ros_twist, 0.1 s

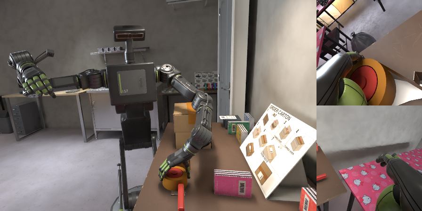R 502 -290 425, 10 46 -88, 93 28 25, 96, tips 15 -36 106, 21 129 107, 4 130 108, -13 131 104, -31 125 84. L 510 145 35, -2 -1 -100, 26 96 -1, 96, tips 15 4 124, 21 -113 118, 4 -112 124, -12 -109 121, -28 -105 101. Base. Camera 1223 -12 528, -96 13 -23, 15 99 -7

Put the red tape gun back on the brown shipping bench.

right_twist: {linear: {x: 0.000, y: 0.000, z: 0.000}, angular: {x: 0.00, y: 0.00, z: 0.00}}
right_gripper: {position: 0.096}
right_thumb: {thumb_x: 0.000, thumb_y: 0.000, thumb_z: 0.000}
right_index: {index_x: 0.000, index_y: 0.000, index_z: 0.000}
right_middle: {middle_x: 0.000, middle_y: 0.000, middle_z: 0.000}
right_ring: {ring_x: 0.000, ring_y: 0.000, ring_z: 0.000}
right_little: {little_x: 0.000, little_y: 0.000, little_z: 0.000}
left_twist: {linear: {x: 0.000, y: 0.000, z: 0.000}, angular: {x: 0.00, y: 0.00, z: 0.00}}
left_gripper: {position: 0.096}
left_thumb: {thumb_x: 0.011, thumb_y: 0.023, thumb_z: 0.000}
left_index: {index_x: 0.001, index_y: -0.023, index_z: -0.021}
left_middle: {middle_x: 0.000, middle_y: -0.022, middle_z: -0.019}
left_ring: {ring_x: 0.000, ring_y: -0.021, ring_z: -0.021}
left_little: {little_x: 0.000, little_y: -0.021, little_z: -0.010}
cmd_vel: {linear: {x: 0.000, y: 0.000}, angular: {z: 0.00}}
